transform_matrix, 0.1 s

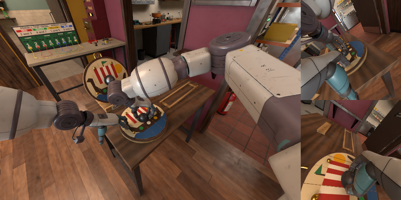R 661 -171 865, 0 -1 -100, 2 -100 1, 47, tips 19 25 153, 31 90 155, 6 94 154. L 604 9 860, 3 -4 -100, -27 96 -4, 119, tips 21 14 152, 30 -130 154, 6 -131 154. Base. Head -23 41. Camera 218 -32 1384, 70 -29 -65, -39 -92 0
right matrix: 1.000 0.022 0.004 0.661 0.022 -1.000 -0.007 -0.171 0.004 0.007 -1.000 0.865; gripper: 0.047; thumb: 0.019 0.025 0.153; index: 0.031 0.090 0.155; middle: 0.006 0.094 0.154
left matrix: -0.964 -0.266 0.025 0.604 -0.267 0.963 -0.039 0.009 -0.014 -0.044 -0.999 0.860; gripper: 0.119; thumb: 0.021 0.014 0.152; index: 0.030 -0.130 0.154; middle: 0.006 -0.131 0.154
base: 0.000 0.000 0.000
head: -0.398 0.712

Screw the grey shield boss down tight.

right matrix: 1.000 -0.028 -0.004 0.660 -0.028 -1.000 -0.004 -0.172 -0.003 0.004 -1.000 0.864; gripper: 0.032; thumb: 0.022 0.041 0.150; index: 0.029 0.080 0.152; middle: 0.006 0.090 0.153
left matrix: -0.964 -0.267 0.007 0.603 -0.267 0.964 -0.003 0.011 -0.006 -0.004 -1.000 0.852; middle: 0.006 -0.125 0.156
